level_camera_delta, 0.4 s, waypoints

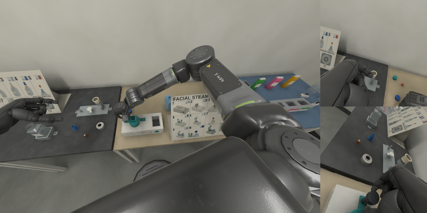R -217 567 320, 1 100 0, -99 1 16, 19, tips 15 23 124, 15 71 125, 7 44 72, -10 40 61, -21 39 57. L -378 324 214, 57 70 43, 61 0 -79, 54, tips 16 0 125, 15 -93 126, 6 -44 74, -10 -40 66, -22 -39 59. Base. Head -23 54. Camera 693, 0 81 58, 100 0 0

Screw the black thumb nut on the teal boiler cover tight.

R498499502500456500499t500500499i500500500m500499503r500500503l500499502 L499500499500500500501t500500500i500500500m500500500r500500499l500500500 B500500500 E500500
